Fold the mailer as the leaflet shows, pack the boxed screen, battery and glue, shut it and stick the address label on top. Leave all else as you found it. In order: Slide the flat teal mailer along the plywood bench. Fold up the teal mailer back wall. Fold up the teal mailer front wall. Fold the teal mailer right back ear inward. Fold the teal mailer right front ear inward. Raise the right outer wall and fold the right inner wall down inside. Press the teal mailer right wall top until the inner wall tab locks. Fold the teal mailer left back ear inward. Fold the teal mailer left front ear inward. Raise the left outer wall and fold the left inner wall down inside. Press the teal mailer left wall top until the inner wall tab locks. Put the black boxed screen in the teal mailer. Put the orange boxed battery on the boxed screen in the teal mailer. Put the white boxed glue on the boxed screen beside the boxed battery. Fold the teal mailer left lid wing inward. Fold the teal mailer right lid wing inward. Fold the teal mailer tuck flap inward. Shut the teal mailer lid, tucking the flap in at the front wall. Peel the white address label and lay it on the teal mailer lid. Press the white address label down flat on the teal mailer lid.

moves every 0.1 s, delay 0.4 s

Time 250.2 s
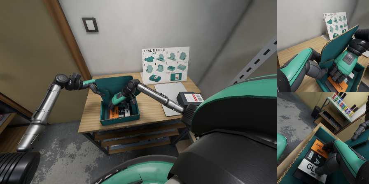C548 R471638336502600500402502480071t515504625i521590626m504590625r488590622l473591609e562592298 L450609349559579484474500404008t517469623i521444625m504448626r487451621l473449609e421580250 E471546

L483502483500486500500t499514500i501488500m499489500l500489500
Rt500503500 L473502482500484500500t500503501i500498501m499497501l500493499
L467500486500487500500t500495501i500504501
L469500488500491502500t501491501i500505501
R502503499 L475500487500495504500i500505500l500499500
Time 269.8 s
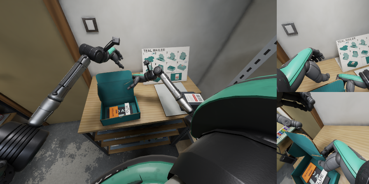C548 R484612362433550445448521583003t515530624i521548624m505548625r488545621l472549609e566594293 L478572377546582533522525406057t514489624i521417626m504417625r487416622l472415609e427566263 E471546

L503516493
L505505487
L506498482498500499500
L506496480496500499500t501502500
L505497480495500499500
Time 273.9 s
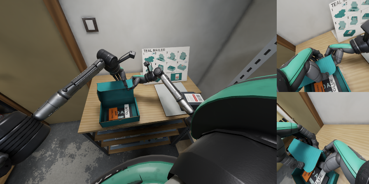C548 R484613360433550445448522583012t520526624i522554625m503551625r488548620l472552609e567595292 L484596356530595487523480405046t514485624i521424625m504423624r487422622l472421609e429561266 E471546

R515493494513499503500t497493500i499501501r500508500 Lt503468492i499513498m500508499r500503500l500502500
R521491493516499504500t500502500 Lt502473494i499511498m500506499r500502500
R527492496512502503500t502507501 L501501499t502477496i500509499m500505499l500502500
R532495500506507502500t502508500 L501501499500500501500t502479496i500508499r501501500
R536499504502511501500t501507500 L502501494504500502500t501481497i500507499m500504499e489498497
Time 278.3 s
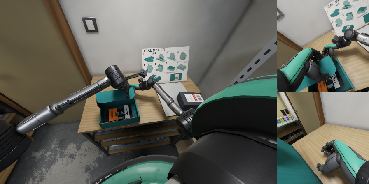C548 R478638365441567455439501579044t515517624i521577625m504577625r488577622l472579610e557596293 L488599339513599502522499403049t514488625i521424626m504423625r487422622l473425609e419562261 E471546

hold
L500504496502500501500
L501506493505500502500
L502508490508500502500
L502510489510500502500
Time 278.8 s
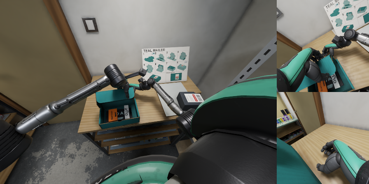C548 R478638365441567455439501579044t515517624i521577625m504577625r488577622l472579610e557596293 L487598339514599500522497403049t514488625i521424625m504423625r487422622l474425609e419562261 E471546

L502513488512500503500e492508490
L502514489513500503500t501483497i500509499m500507500r500503499l499501500e493509490
L502517490514500503500t501490499i500505500m500504500e495511490
L502518491514500504500t500496500i500502500m500502500r500501500
L501518492514500504500m500501500l500501500
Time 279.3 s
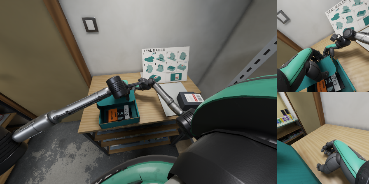C548 R478638365441567455439501579044t515517624i521577625m504577625r488577622l472579610e557596293 L488601336510598515522512403037t514480624i520427625m504427624r487424622l473426609e416565259 E471546

L501518491514500504500t499498500
L502517490514500503500t499499500i501500500m500500501
L502516491513500503500t499500500m500499501
L501515493511501503500t499501500
L501512495508501503500i500499500
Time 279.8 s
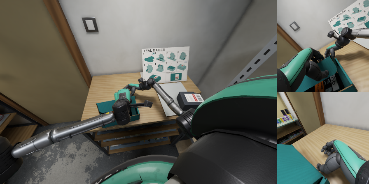C548 R478638365441567455439501579044t515517624i521577625m504577625r488577622l472579610e557596293 L489607332504592540521538410035t515479624i520428625m504428624r487425622l473427609e414570253 E471546

Rt501499500 L500508497505500501500
Lt500501500e500499501
hold
hold
L499505501499497504500
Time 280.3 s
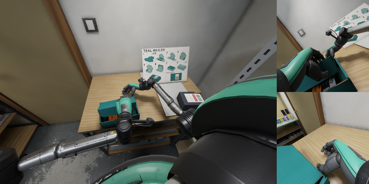C548 R478638365441567455439501579044t515517624i521577625m504577625r488577622l472579610e557596293 L490613328501582557518556419038t515480624i521427625m504427625r487425622l473427609e414576249 E471546

L500509501499494506500i500499500m500499500l500499500
L501511501499492507500t499500500i500498500m500498500r500499500l500496500
L500511501499492507500t499500500i500498500m500497500r500498500l500495500
L499510500499495505500i500498500m500498500
Rt500498501 L499509500500497503500r500499500l500498500
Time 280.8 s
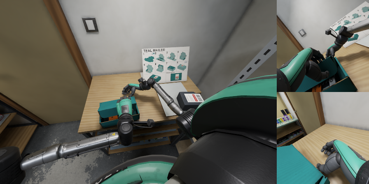C548 R478638365441567455439501579044t515518624i521577625m504577625r488577622l472579610e557596293 L490615328497582557519556419039t516482624i521427625m504427625r487425622l473427609e415576250 E471546

L499508500
Rt500498501 L499507500t499502500i500497500m500497500r500497500l500496500
L499506501t499503500i500495500m500495500r500496500l500496500
L499504501t499503500i500495500m500495500l500496500
Li500498500m500498500
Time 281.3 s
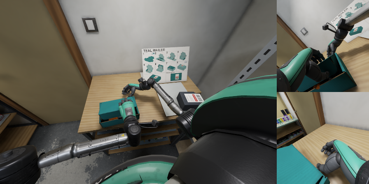C548 R478638365441567455439501579044t515517625i521577625m504577625r488577622l472579610e557596293 L490619327485583554523556421044t516483624i521424625m504424625r487424622l473422609e422580251 E471546

Rt501498499 L499501500498500500500
L500502498492500498500i500501500m500501500
L501502496487500496500t499499500e497496502
L502502495484500495500
L501503495482500495500t500498500i500501500m500501500r500501500l500502500
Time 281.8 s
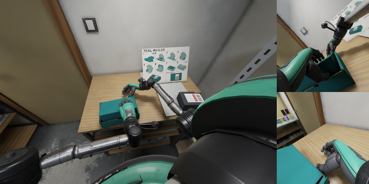C548 R478638365441567454439501579045t515517625i521577625m504577625r488577622l472579610e557596293 L490621327485583554523556421053t515488624i521419625m504419625r487420622l473418609e423581251 E471546

L501503496482500495500t501494500i500503500m500502500r500504500l500504500
Rt499501500 L501503497482500495500t501492500i500504500
L501504498483500495500t500501500i500501500r500499500l499498500
L501505498485500495500t500504500m500504499
Rt500501500 L500508499489500497500
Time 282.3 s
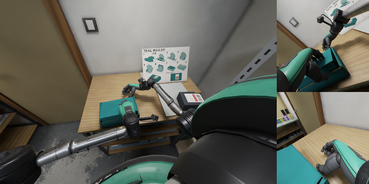C548 R478638365441567454439501579046t516515624i521577625m504577625r488577622l472579610e557596293 L490623324491595531526532409053t514486624i521419625m504418625r487420622l473419609e422579251 E471546

L500509499493500498500m500504500l500499500
L500507499496499499500m500502500
Lm500500501
Lm500499500
hold
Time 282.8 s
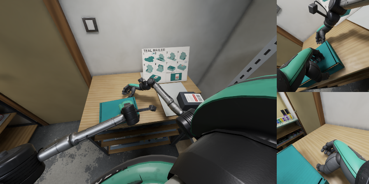C548 R478638365441567455439501579045t515517624i521577625m504577625r488577622l472579610e557596293 L491626322498600506527506404050t515486624i521420625m504421625r487420622l472418609e423579252 E471546

L500501500i500502500
L500496500m500499500e498496503
L500490500
L499485501
L500484501
L500490500
hold
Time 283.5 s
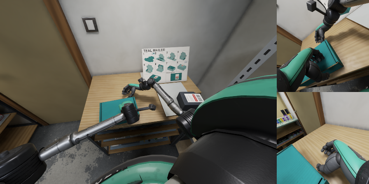C548 R478638365441567455439501579045t515517624i521577625m504577625r488577622l472579610e557596293 L491627322499600504527504404051t515486624i521419625m504421625r487420622l472418609e424579253 E471546

hold
hold
R500497500 L500497500e502503496
R500490500e498491499 L500491500e508508487
R500482500e496483499 L501483499500501500500e514507481
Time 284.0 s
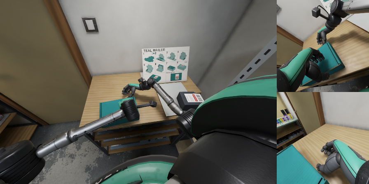C548 R478638365441567455439501579045t515517624i521577625m504577625r488577622l472579610e557596293 L491621322499600503527503404050t515486624i521421625m504420625r487420622l472418609e423577254 E471546

R500476499e497478498 L501477498i500499500e517503479
R500473499e498477499 L501474498e518499481
R500477500e498478499 L501478499e516495484
R500481500e498478499 L500481500e514492486
R500481500e498478499 L500481500e515492486
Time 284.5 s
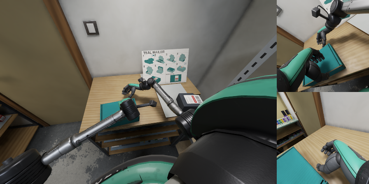C547 R478637366441567455439501579045t515517624i521577625m504577625r488577622l472579610e556598294 L491620323499600503527503404050t515486624i521421625m504420625r487420622l472418609e426585250 E471546

R500481500e497479499 L501482499e517493484
R500486500e496479499 L501487499e519494483
R500494499e496486499 L501493499e518499484
Le512502490
L500502500
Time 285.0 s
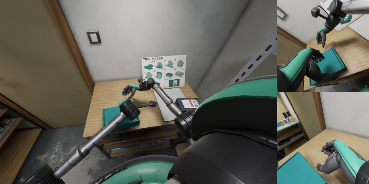C547 R477637367441567455439501579045t515517624i521577625m504577625r488577622l472579610e555598295 L490620324499600503527503404051t515486624i521420625m504420625r487420622l472418609e434594243 E471546

hold
hold
R519494500501507491500t500499500i500501500m500501500r500501500l500501499 L487502502500508500500t500502500i500498500m500498500r500497500l500498500
R537489500501515483500 L474506505499515500500t500508500i500492500m500492500r500492500l500492500
R545487499502518479500 L467508506499518500500t500513500i500487500m500487500r500486500l500490499
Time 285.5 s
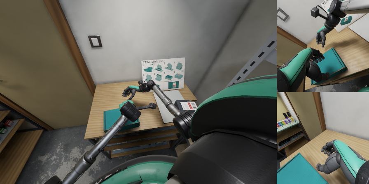C546 R477640367441567455439501579045t515517624i521577625m504577625r488577622l472579610e553597295 L490622325499600503528503404051t515486624i521420625m504420625r487420622l472418609e440598237 E471546

R543488499501518479500l500501500 L468508506499518499500t500514500i500487500m500486500r500486500l500491498
R543488501501518479500 L468508506499518499500l500493497
R544489502501518479500e521496492 L467508507499518499500i500496500
R544489501501518478500e516496495 L467508507499518500500
R544489501501518478500 L468508506499517500500
